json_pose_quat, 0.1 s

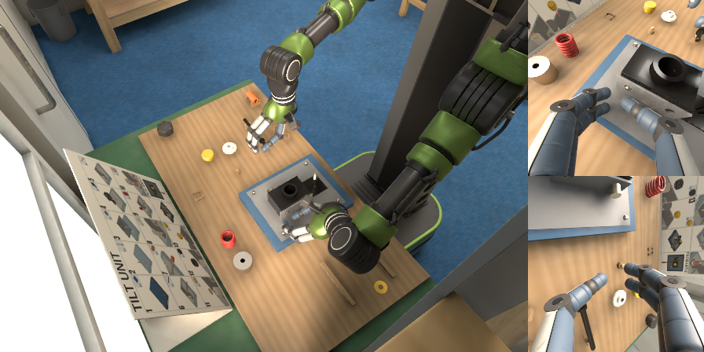R 494 -94 94, 62 9 -78, 79 -3 62, 22, tips 0 -20 145, 12 19 147, -12 19 147. L 537 127 61, 34 -62 -70, -89 -46 -2, 13, tips 0 16 145, 12 -15 147, -12 -15 146. Base. Camera 793 457 886, -27 -49 -83, -85 53 -4
{"right": {"position": [0.494, -0.094, 0.094], "rotation": [0.196, 0.667, 0.669, 0.264], "gripper": 0.022, "thumb": [0.000, -0.020, 0.145], "index": [0.012, 0.019, 0.147], "middle": [-0.012, 0.019, 0.147]}, "left": {"position": [0.537, 0.127, 0.061], "rotation": [0.193, 0.788, -0.480, 0.334], "gripper": 0.013, "thumb": [0.000, 0.016, 0.145], "index": [0.012, -0.015, 0.147], "middle": [-0.012, -0.015, 0.146]}, "base": [0.000, 0.000, 0.000]}

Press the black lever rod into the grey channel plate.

{"right": {"position": [0.455, -0.143, 0.087], "rotation": [0.205, 0.670, 0.671, 0.243], "gripper": 0.023, "thumb": [0.000, -0.020, 0.146], "index": [0.012, 0.020, 0.147], "middle": [-0.012, 0.020, 0.147]}, "left": {"position": [0.536, 0.127, 0.052], "rotation": [0.195, 0.791, -0.478, 0.327], "gripper": 0.024, "thumb": [0.000, 0.016, 0.146], "middle": [-0.012, -0.035, 0.152]}}
